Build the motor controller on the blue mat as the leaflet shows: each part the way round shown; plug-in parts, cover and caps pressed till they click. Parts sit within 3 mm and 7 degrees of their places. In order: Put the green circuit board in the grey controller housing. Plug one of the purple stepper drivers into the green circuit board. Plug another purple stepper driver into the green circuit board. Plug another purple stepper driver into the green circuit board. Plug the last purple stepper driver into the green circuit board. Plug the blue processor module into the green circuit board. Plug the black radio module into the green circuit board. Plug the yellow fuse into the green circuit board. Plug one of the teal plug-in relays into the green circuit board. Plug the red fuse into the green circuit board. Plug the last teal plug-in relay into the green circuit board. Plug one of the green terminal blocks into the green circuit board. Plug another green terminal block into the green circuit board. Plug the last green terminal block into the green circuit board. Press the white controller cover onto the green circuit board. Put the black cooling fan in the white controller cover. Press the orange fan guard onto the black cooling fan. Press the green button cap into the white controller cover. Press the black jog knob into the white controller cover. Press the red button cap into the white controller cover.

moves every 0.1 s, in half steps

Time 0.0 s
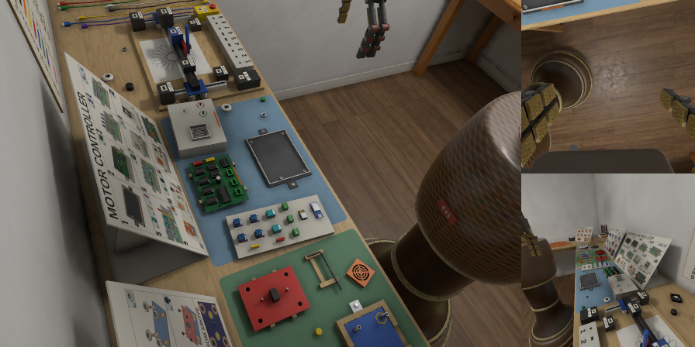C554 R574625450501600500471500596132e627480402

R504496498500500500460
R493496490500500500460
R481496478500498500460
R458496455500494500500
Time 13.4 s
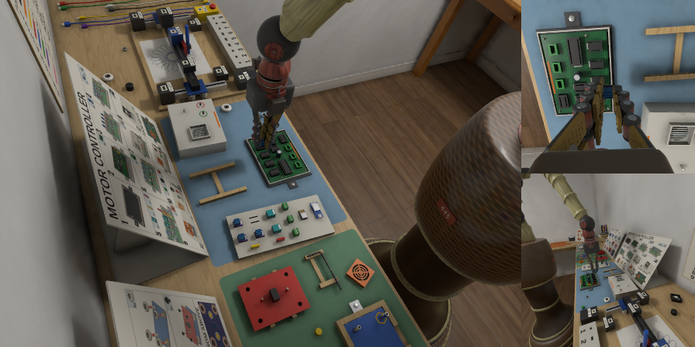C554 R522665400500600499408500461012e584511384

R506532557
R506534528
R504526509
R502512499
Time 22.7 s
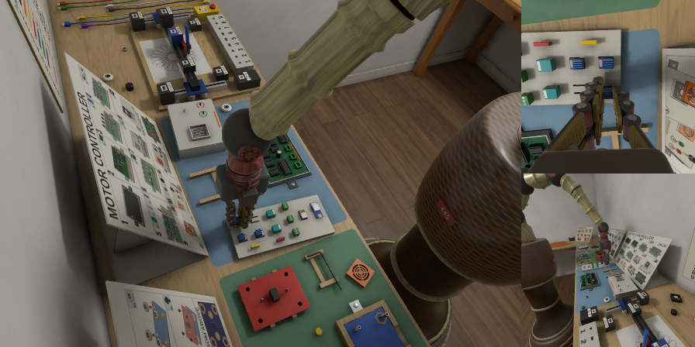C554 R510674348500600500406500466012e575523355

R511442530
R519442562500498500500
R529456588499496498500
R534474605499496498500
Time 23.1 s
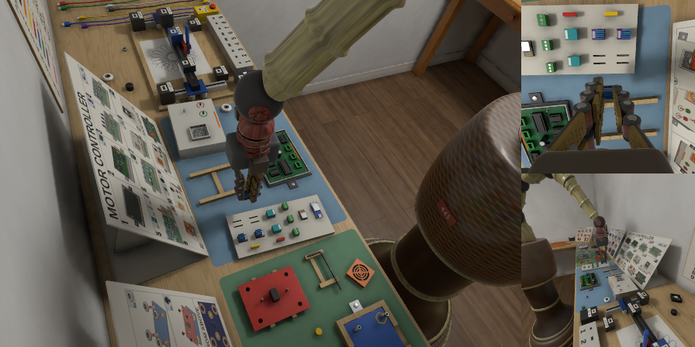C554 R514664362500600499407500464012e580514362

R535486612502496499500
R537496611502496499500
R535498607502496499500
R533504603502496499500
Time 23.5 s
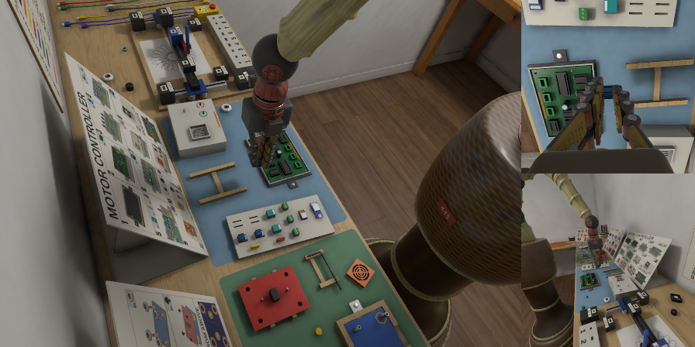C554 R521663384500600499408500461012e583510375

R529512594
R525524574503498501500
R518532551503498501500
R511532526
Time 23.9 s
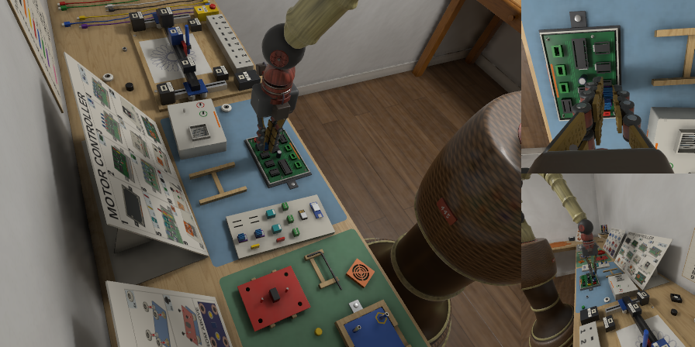C554 R525669399500600500408500460012e584513384

R506526508
R503512501
R502500499
R504496498
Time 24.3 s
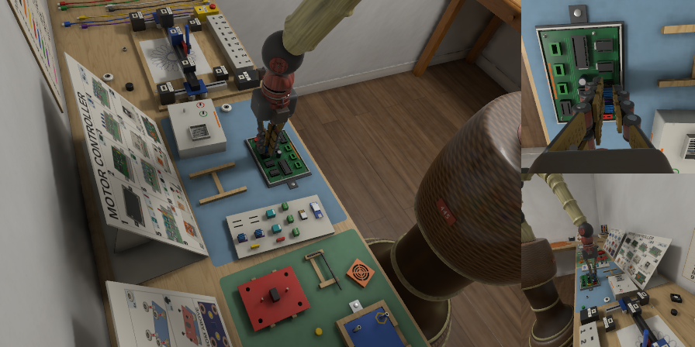C554 R525672399500600500408500460012e582516385

hold
hold
hold
R501496497
hold
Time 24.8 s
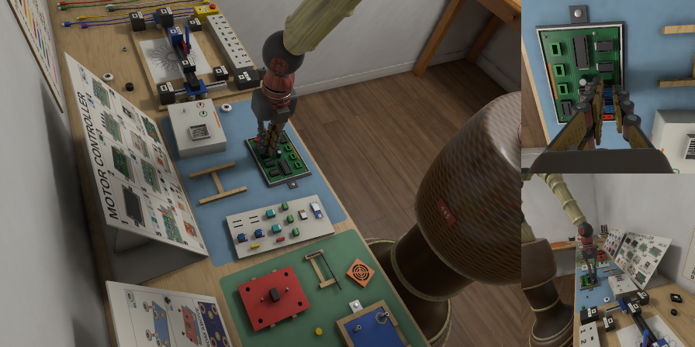C554 R525672399500600500408500460012e582516385

R501496497
hold
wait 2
R504500498500498500500
R503502497
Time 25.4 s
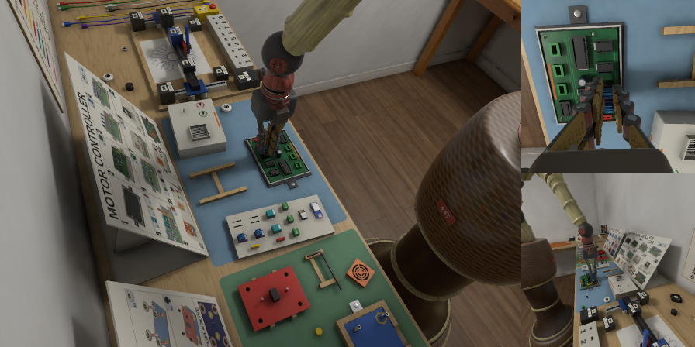C554 R525672399500600500409500459012e582516385

R503502497500498500500
R504502498
R504504498
R504506498
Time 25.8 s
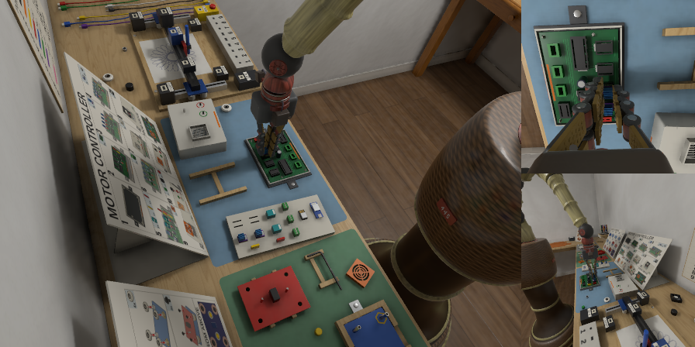C554 R525673399500600500409500459012e582517385

R505512498
R508516499
R508522499
R508526499
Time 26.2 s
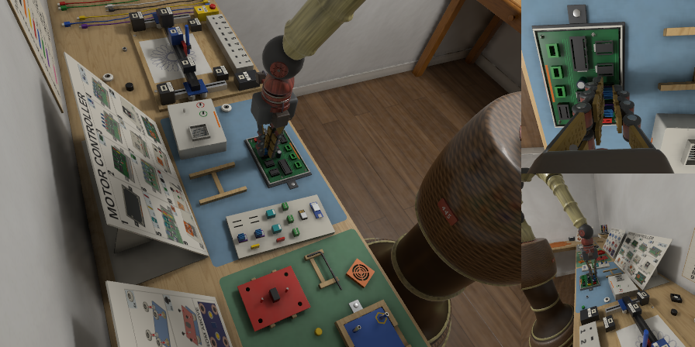C554 R525675399500600500409500459012e581517385

hold
hold
R507512497
R505508498
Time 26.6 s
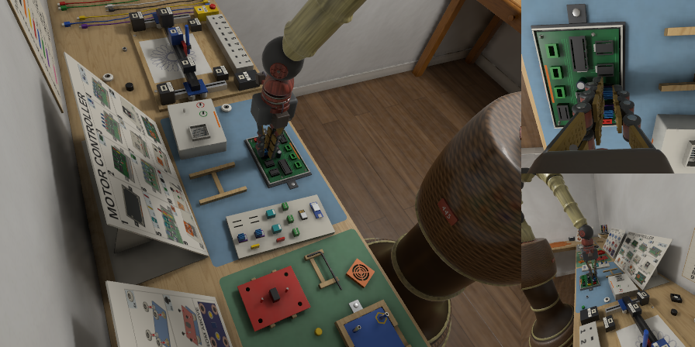C554 R525675399500600500409500459012e581518385

R504502498
R504498498
R504496498
hold
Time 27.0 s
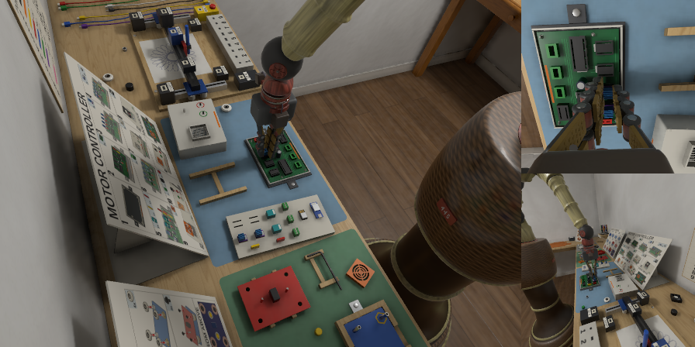C554 R525675399500600500409500459012e581518385

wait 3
R505496498
hold
hold
R505496498500500500510
R505496498500500500507
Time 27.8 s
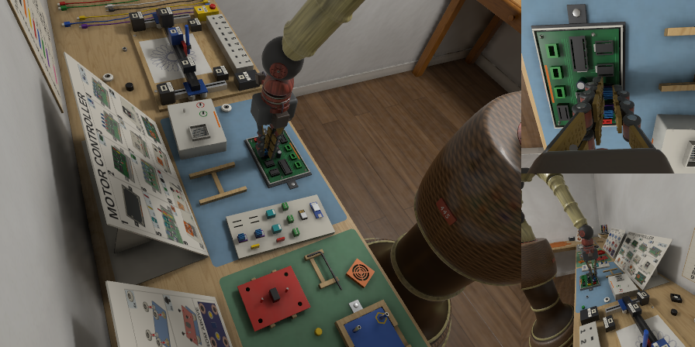C554 R525675399500600500409500459012e581517385

hold
hold
hold
hold
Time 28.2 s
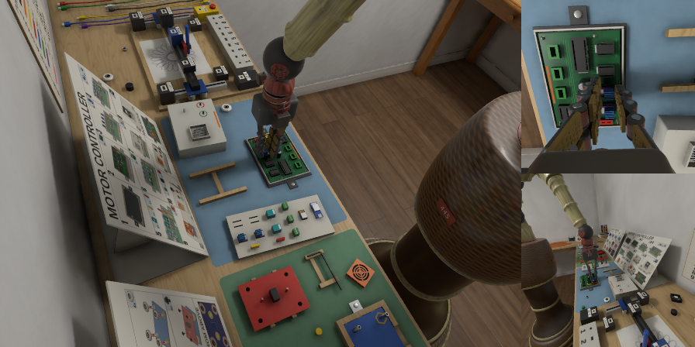C554 R526675398500600500409500459019e582517385

hold
hold
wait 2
R500496500
hold
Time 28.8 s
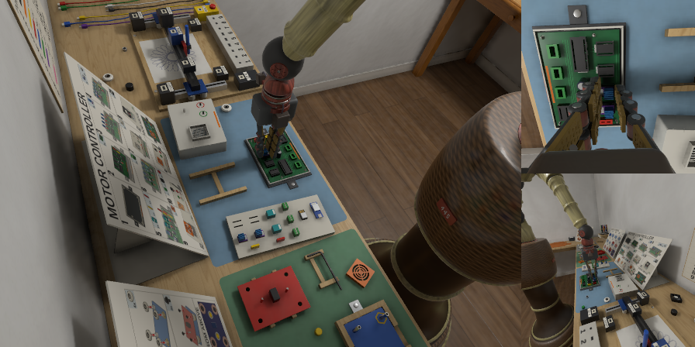C554 R525675399500600500409500459019e581517385

hold
hold
R503480497500500500503
R503464488
R499452459500502500500
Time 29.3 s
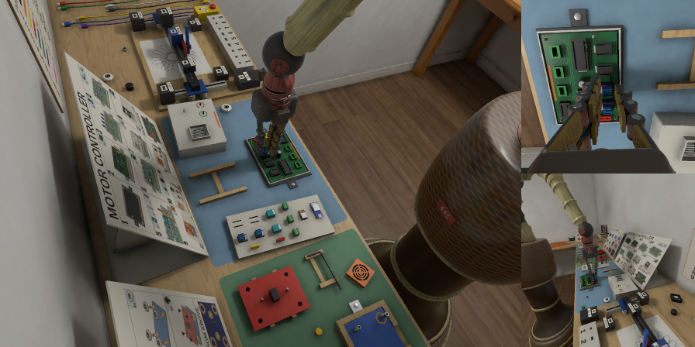C554 R525671397500600500409500459020e583515385

R500458426
R496470403500504500500
R496484394500506500500
R496494392500506500500
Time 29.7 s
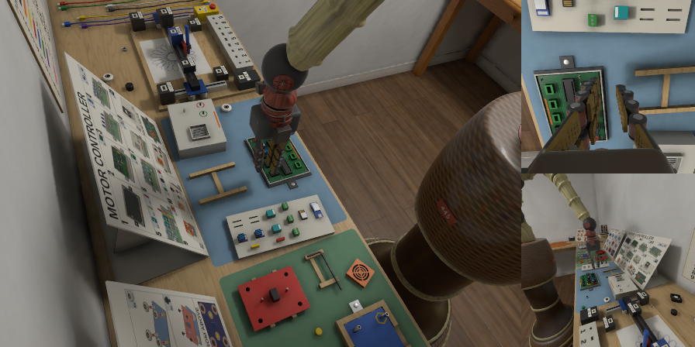C554 R524666378500600501408500462022e584510374

R496496394497506499500
R497496396497506499500
R495496397498506501500
R498500402498504501500
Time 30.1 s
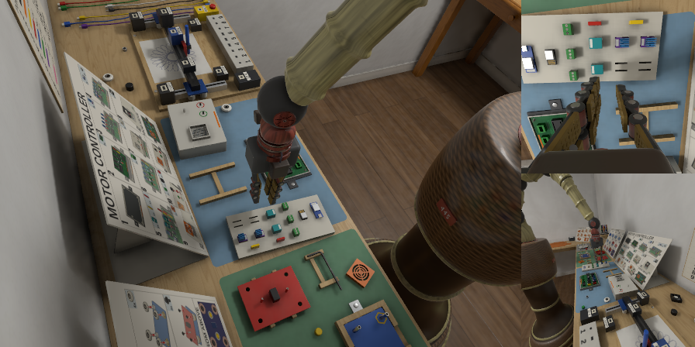C554 R523666356500600501406500466022e583510361

R497502411498504501500
R499510428
R499516448
R500520471497502499500
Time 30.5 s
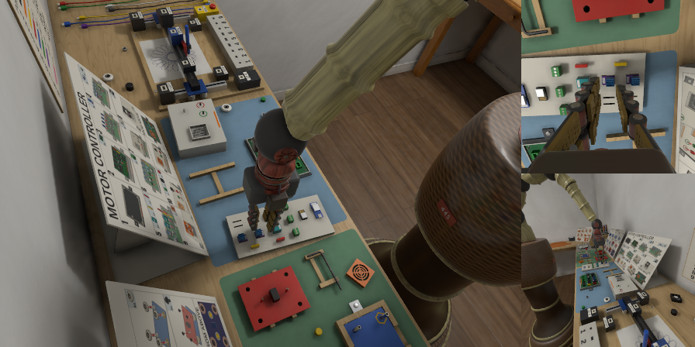C554 R522669342500600501406500467022e582513352

R500518489
R502510499
hold
hold
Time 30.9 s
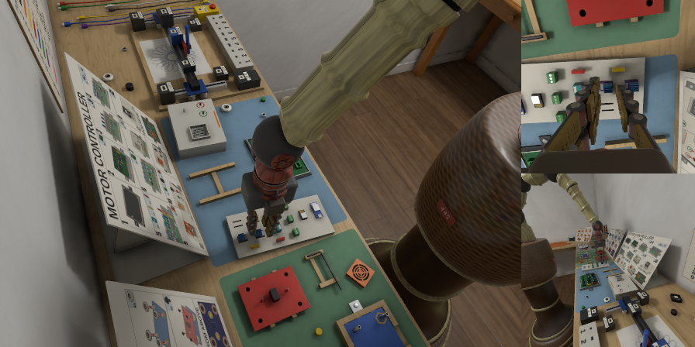C554 R522671342500600500405500468022e581515351

hold
R503498501
hold
hold
R501498502
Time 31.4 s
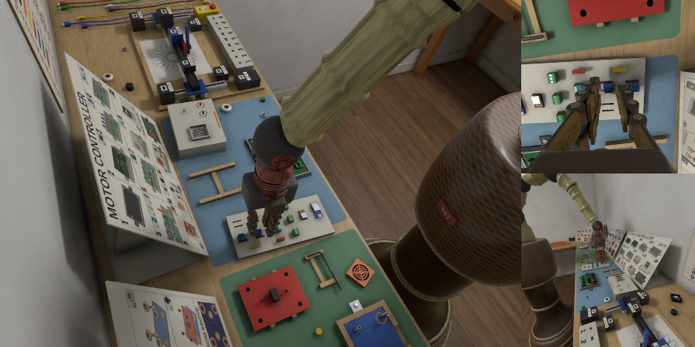C554 R522671342500600500405500468022e581515351

hold
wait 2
R503508501
R503518503
R503522503
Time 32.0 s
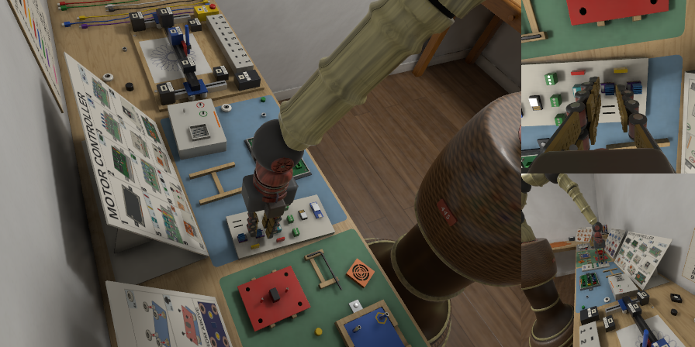C554 R522674342501600500405501468022e580517351

R498516501501500502485
R500510500
R503504501
hold
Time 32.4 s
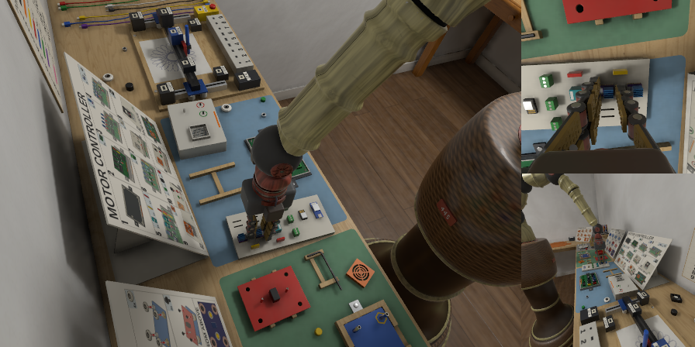C554 R522676342500600500405500468018e579519351

hold
hold
hold
hold
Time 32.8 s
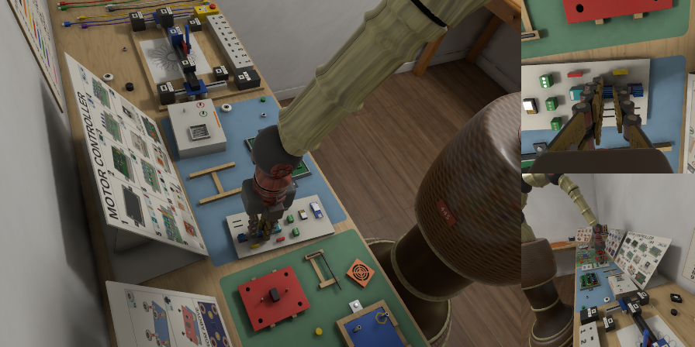C554 R522676342500600500405500468012e579519351

hold
R503488501
R502476504
R503458512500498500500
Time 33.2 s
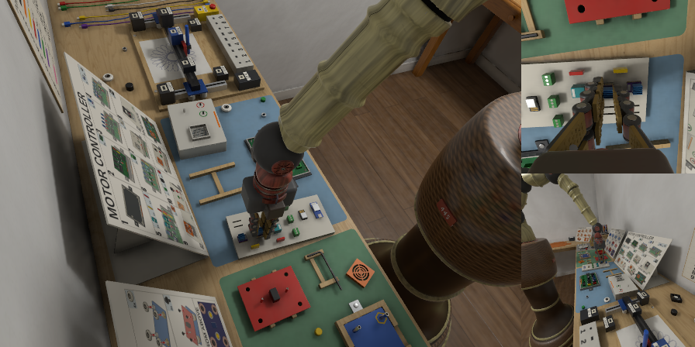C554 R522674342500600500405500468012e580518351

R505446526
R508446558500496500500
R512458589500496500500
R513474608500496500500
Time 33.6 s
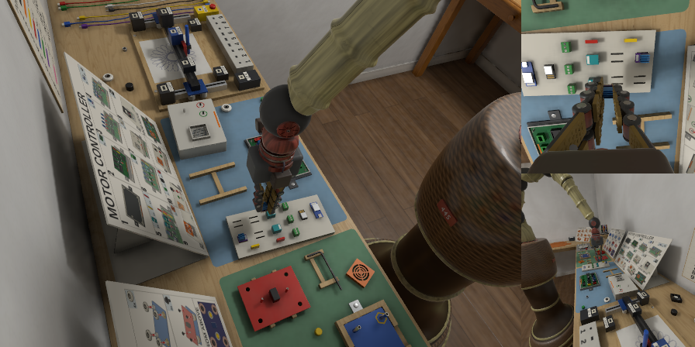C554 R524664355500600500406499465012e584510358

R513486612500496500500
R515494612502494499500
R516500609502494499500
R515506603502494499500
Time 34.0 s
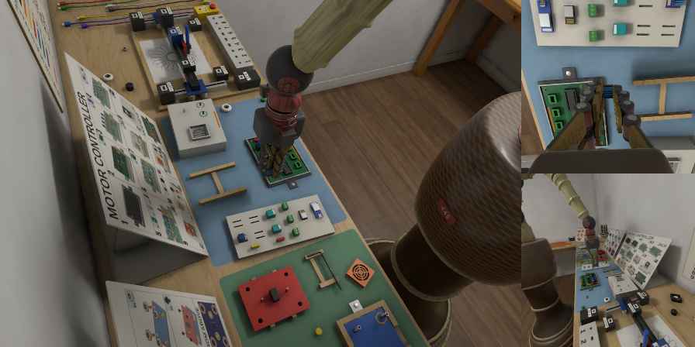C554 R526664378500600499408500462012e586508371

R513514593
R512526571503498501500
R509534549503498501500
R506532524
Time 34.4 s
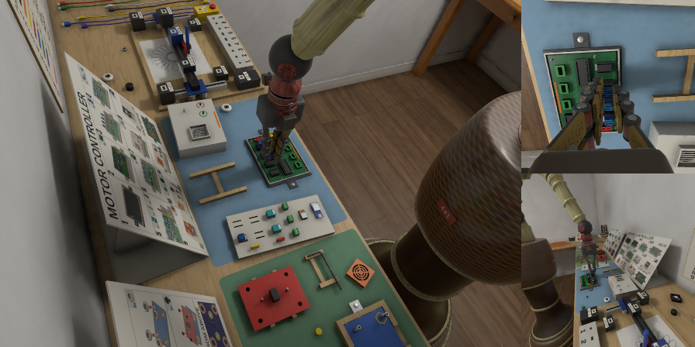C554 R528670392500600499408500460012e584512381

R503524507
R502512499
hold
hold
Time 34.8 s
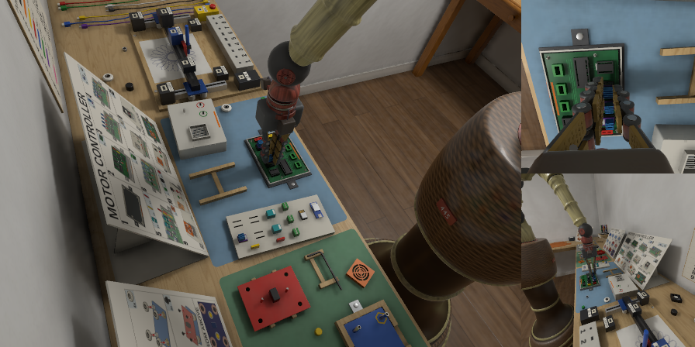C554 R528673392500600500409500460012e583515382

hold
hold
hold
R503494497
hold
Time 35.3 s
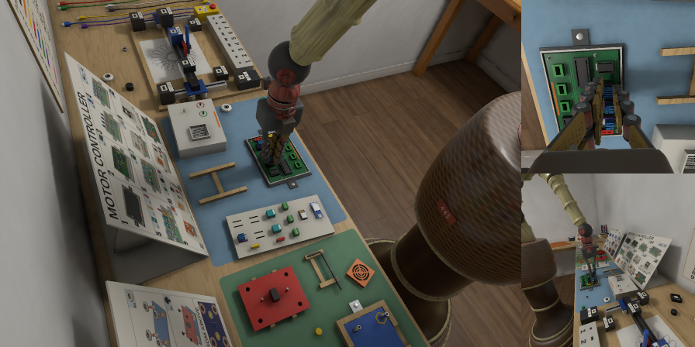C554 R528673392500600500408500460012e583515382

hold
hold
hold
R502500499500496500500
R502502499500494500500
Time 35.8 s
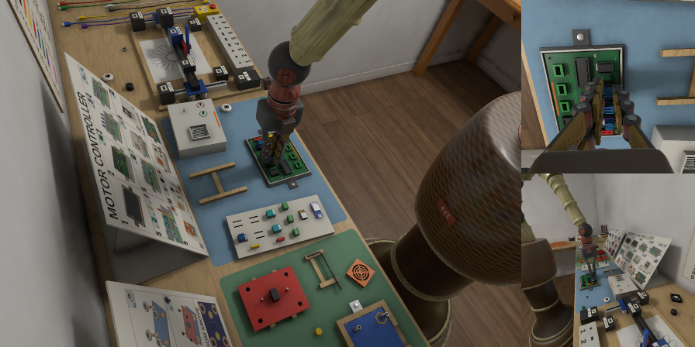C554 R528673392500600500409500458012e583515381

R502502499
R502502499500498500500
R504504498
R504506498
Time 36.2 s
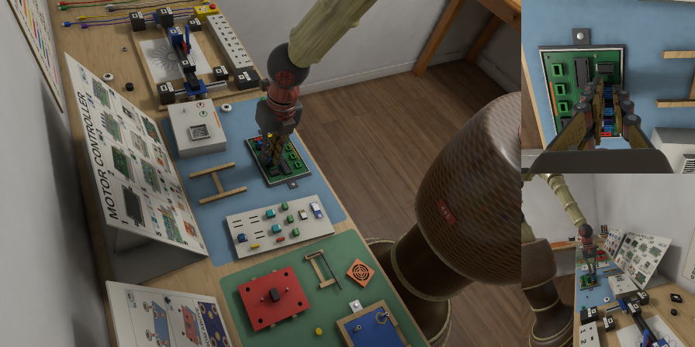C554 R528674392500600500410500457012e582515382

R505512498
R508516499
R510520498
R510522498
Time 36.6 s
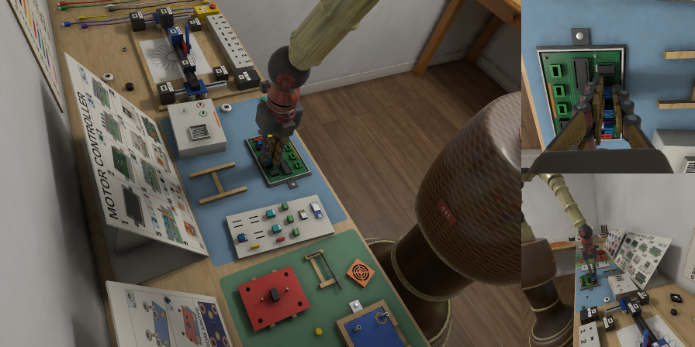C554 R528675392500600500410500457012e582517382

hold
hold
R507514497
R505508498
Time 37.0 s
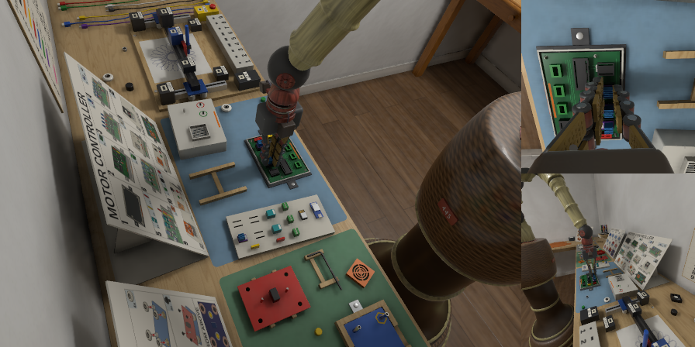C554 R528675392500600500410500457012e582517382

R505504498
R504498498
hold
hold
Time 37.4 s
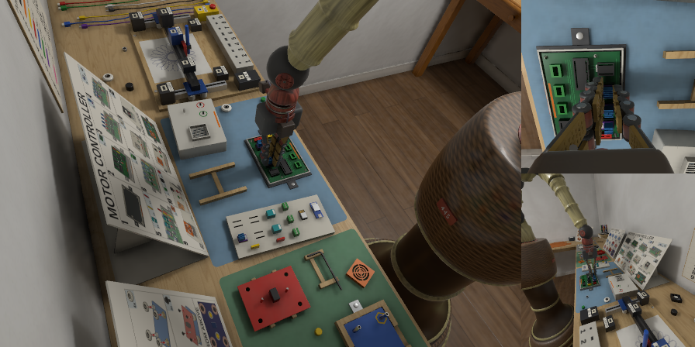C554 R528675392500600500410500457012e582517382

R504498498500500500510
R504498498500500500507
hold
hold
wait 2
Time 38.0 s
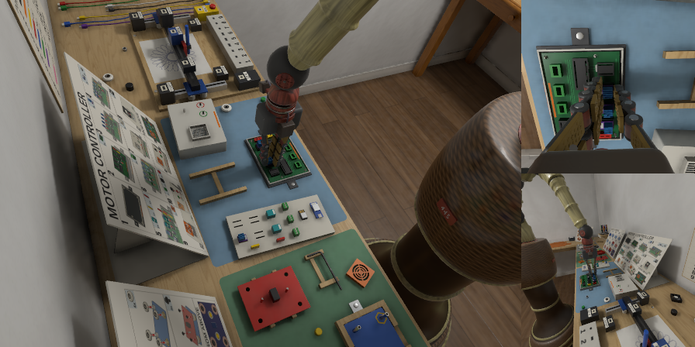C554 R528675392500600500410500457018e582516382

hold
hold
R505482496
R501466488
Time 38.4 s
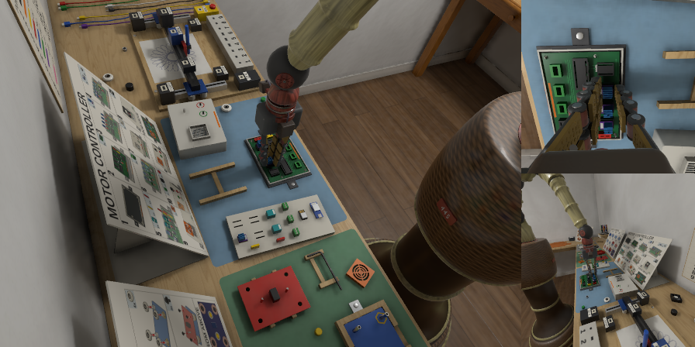C554 R528674392500600500410500457019e582516382

R492452462501502502503
R485454432500504500500
R477466410500506500500
R473482400499506498500
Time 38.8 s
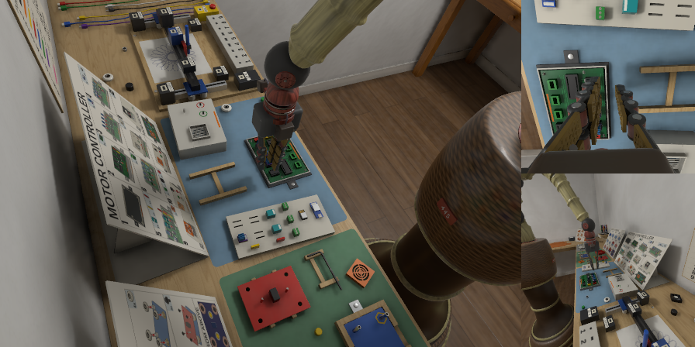C554 R525666380500600500409500459022e584510374

R472492399500506500500
R470494399498506501500
R475498400498506501500
R474496402498506501500
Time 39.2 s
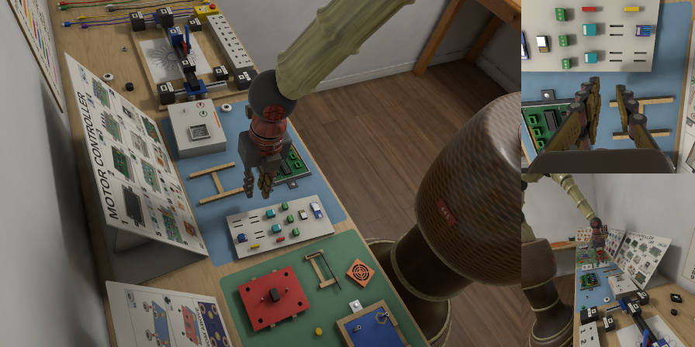C554 R518666360500600501407500463022e582512362

R478500407498506501500
R478502418498506501500
R483510433
R487516451498502501500
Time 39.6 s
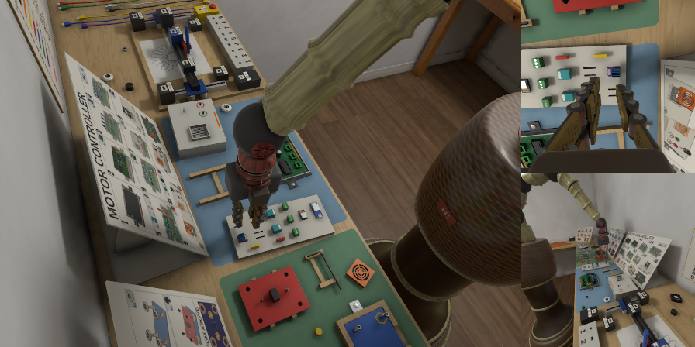C554 R513667342500600501406500467022e579516352

R495520474
R500518489
R502510499
hold
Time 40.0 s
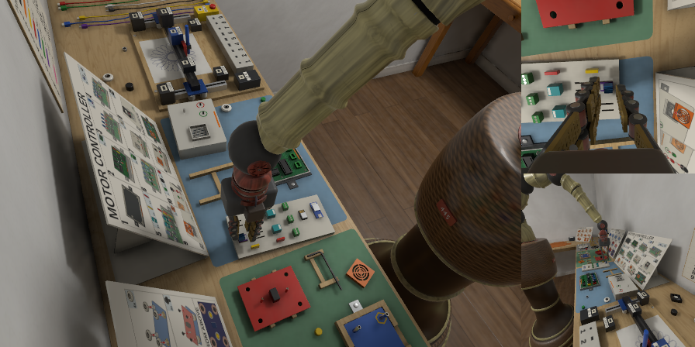C554 R512671338500600500406500467022e578520349

hold
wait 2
R501498502
R502498504
hold
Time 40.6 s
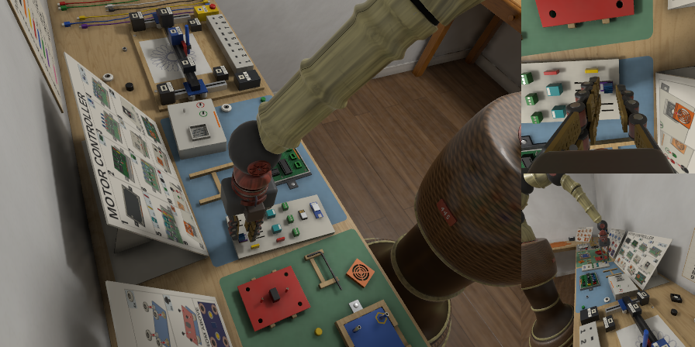C554 R512671339500600500406500467022e578520350

R502496504
hold
hold
R503506501
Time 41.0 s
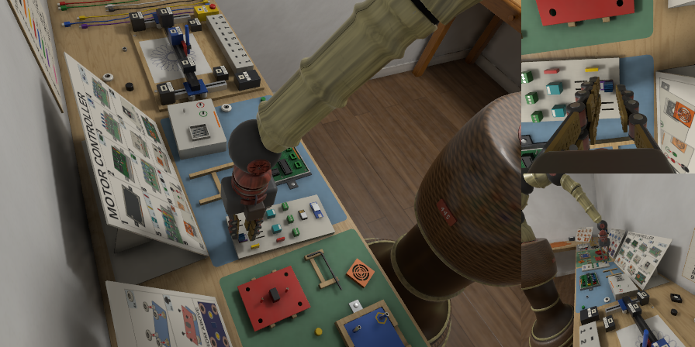C554 R512671339500600500406500467022e578520350

R503516501
R503522501
R500518500500500500485
R501510502
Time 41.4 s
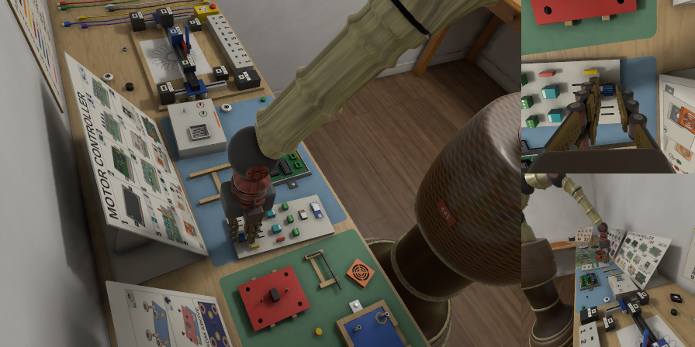C554 R512675339500600500406500467022e576523350

R503504501
hold
hold
hold
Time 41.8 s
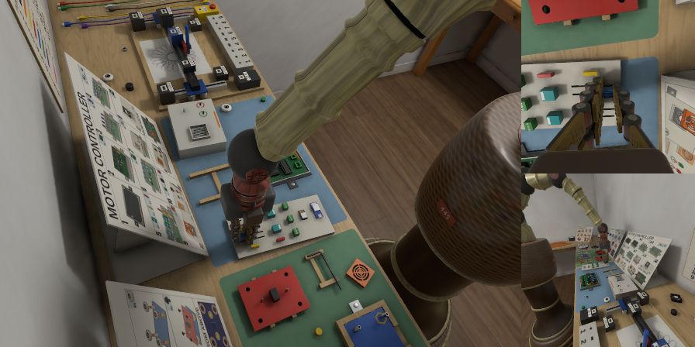C554 R512676339500600500406500467013e576524349

hold
hold
hold
R501488502
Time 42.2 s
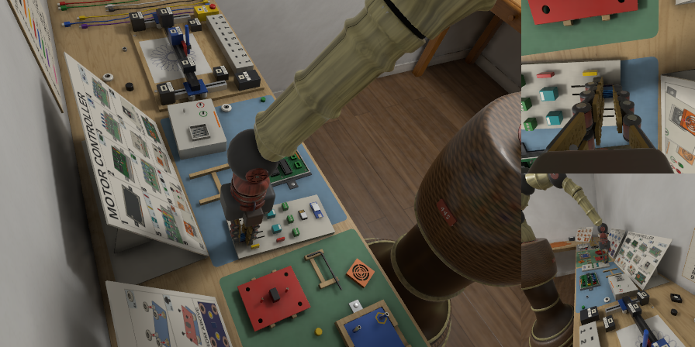C554 R512676339500600500406500467012e576524349

R502476504
R505458511
R513448525
R525446555500498500500
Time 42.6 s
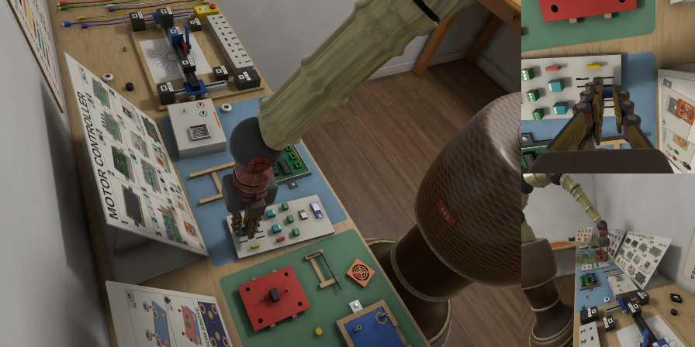C554 R513669341500600500406500467012e579518351

R537456582499496498500
R541472600499494498500
R540484603502494499500
R542496604502494499500
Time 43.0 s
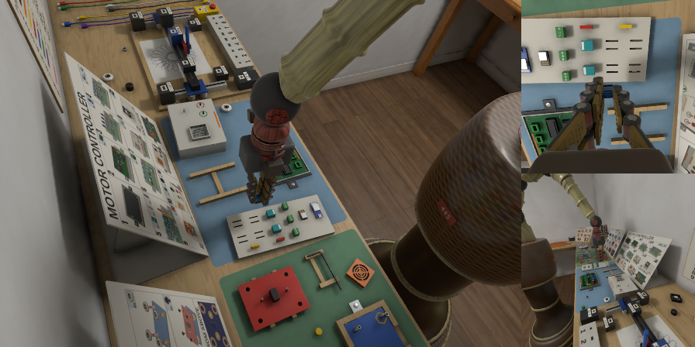C554 R521663359500600499407500464012e584510362

R543500601502494499500
R541506596
R538514584502496499500
R529526566
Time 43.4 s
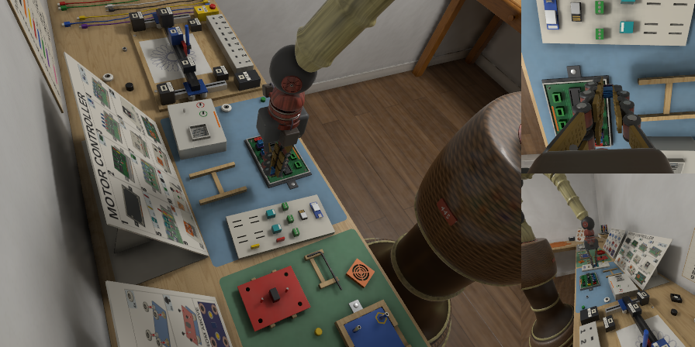C554 R529665379500600499408500461012e586508374

R520532544
R512532523
R506524508
R503512501
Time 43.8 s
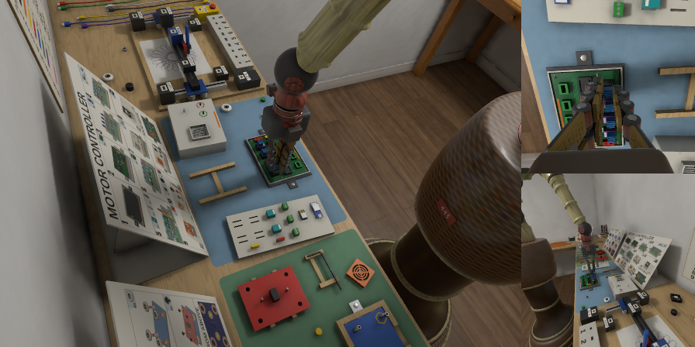C554 R531672386501600500408500460012e584513378

R502500499501498502500
hold
R504496498
hold
